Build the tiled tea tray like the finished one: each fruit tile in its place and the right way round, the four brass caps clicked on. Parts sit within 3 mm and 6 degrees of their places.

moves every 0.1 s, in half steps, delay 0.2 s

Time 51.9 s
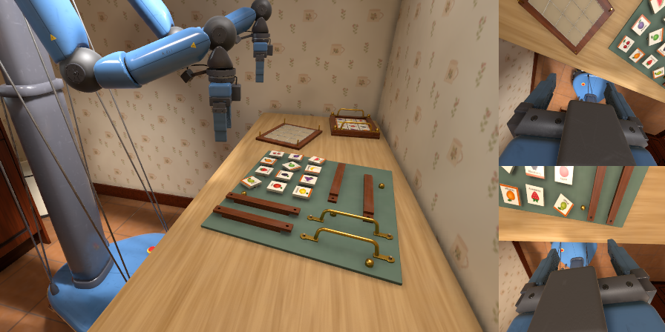C526 R484559423500600500496500400094e406519418 L510541528500600500496500400094e434508526

hold
B501500497
B503501489
B505502478
B508503467
B510503458
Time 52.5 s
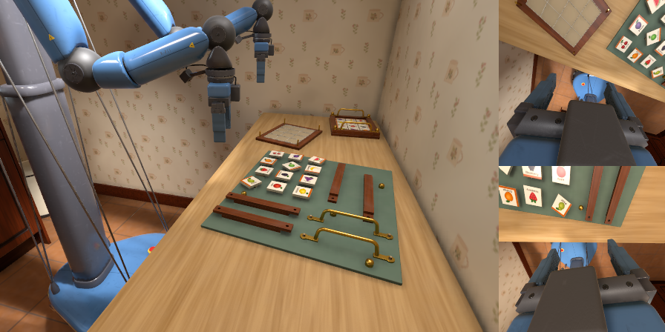C526 R483559421500600500494500400094e406519418 L511541525500600500493500400094e435508525

B512504449
B514504441
B516505434
B517505429
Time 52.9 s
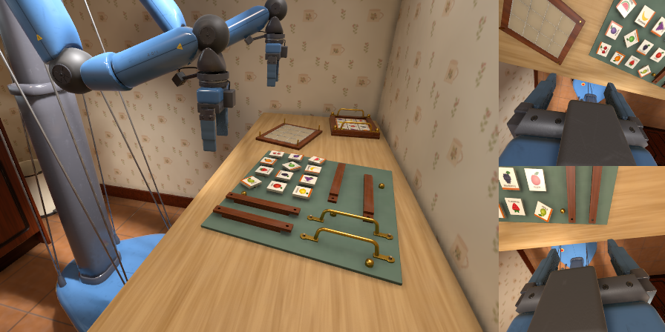C526 R480559406500600500480500402094e403519414 L522541505500600500480500402094e445508516

B518506425
B519506423
B519506422
B519505423
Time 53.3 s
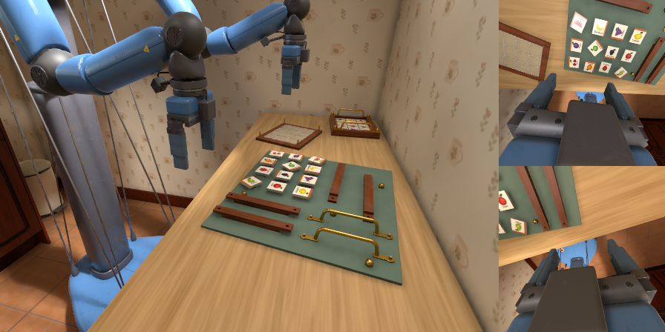C526 R470559383500600500459500409094e397519408 L534541470500600500459500409094e461508499

B518505425
B517505429
B515505435
B514504442
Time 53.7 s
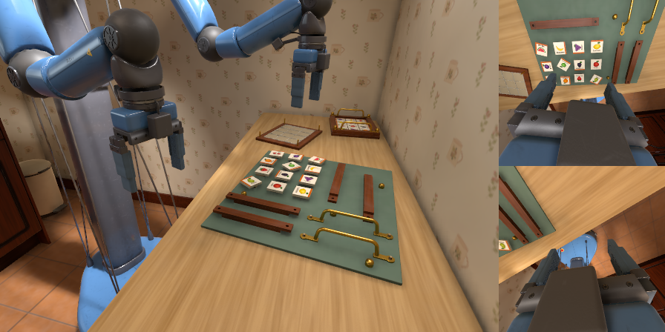C526 R455559361500600500439500421094e390519403 L537542431500600500439500421094e473507476

R499498503 L499498503 B512504449
B510503458
B507502468
B505502478
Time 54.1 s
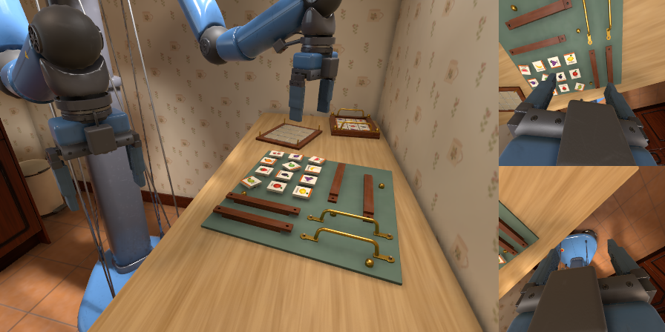C526 R441559348500600500426500432094e383519400 L534541403500600500426500433094e478507457

B503501489
hold
hold
hold
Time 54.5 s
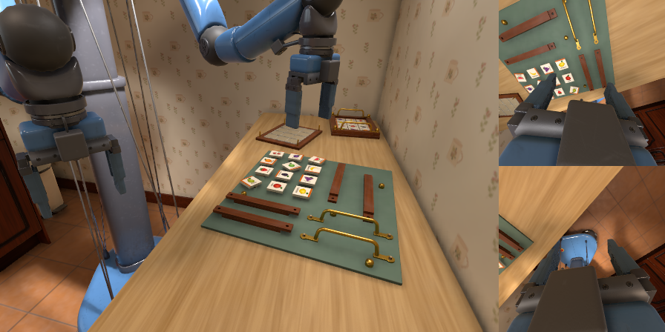C526 R436559344500600500423500437094e380519399 L531541394500600500422500437094e480507450

hold
hold
R498500501 L498502501500500500489
R491502509 L495518507
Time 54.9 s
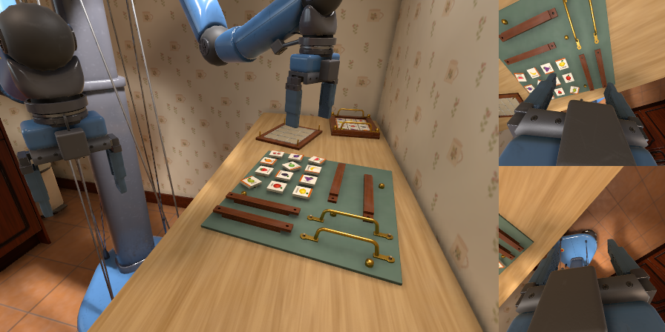C526 R436559345500600500423500437094e381519399 L532541394500600500422500437094e480507450

R478502519 L490538516500500500477
R456506537 L478562533
R437510555 L464576550500500500468
R426512567 L452568565
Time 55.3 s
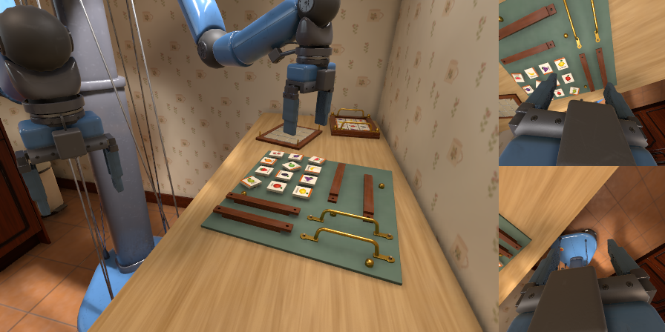C526 R433559347500600500423500437094e378520401 L530547397500600500422500437084e478509452

R421512571 L442548577
R417512573 L433530588
R420512574 L427516593
R423514575 L426506591
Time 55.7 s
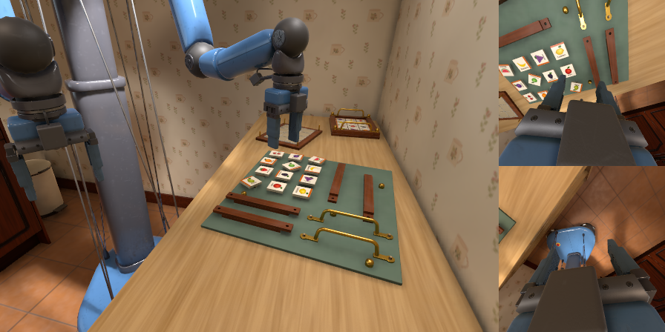C526 R416562362500600500423500437094e364523415 L519561412500600500422500437060e466518465

R423514575 L432502584
R425514576 L450500562
R426514578 L469500537
R426514578 L488502517
